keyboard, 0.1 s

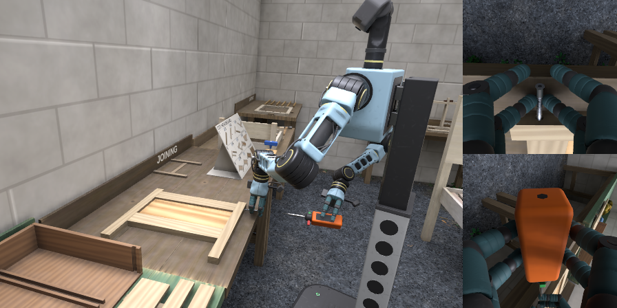R 385 572 1009, -44 56 -70, -15 -82 -56, 34, tips 18 -23 129, 19 27 131, -19 27 131, -19 -23 129. L 126 579 1075, -5 100 1, -26 0 -97, 20, tips 19 18 131, 19 -18 131, -19 -10 129, -19 10 129. Base. Camera 1376, 1 31 95, 100 -4 0

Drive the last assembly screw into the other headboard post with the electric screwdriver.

R> x15 L> a2 w1
